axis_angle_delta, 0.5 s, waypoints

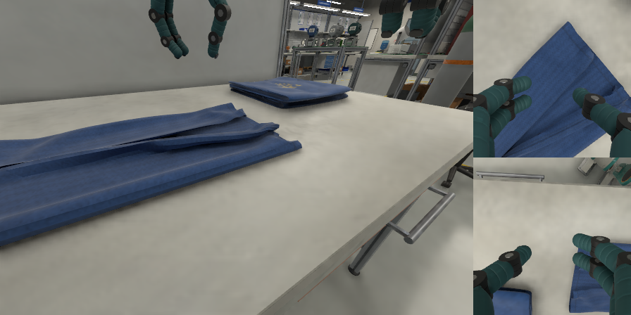R 411 -189 962, 0 -1 -100, -58 81 -1, 45, tips 0 -32 146, 12 30 147, -12 31 147. L 533 70 940, 17 -3 -98, -29 -96 -2, 45, tips 0 31 146, 12 -30 147, -12 -30 147. Base. Head 0 32. Camera 185 0 932, 85 0 -53, 0 -100 0

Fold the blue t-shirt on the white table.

right position: 1.0 5.2 -2.7; rotation: 0.00 0.01 1.00 32.8; gripper: 4.5; thumb: 0.0 0.0 0.0; index: 0.0 0.0 0.0; middle: 0.0 0.0 0.0
left position: 2.8 -1.8 -1.9; rotation: 0.13 0.25 -0.96 15.4; gripper: 4.5; thumb: 0.0 0.0 0.0; index: 0.0 0.0 0.0; middle: 0.0 0.0 0.0
base: 0.0 0.0 0.0
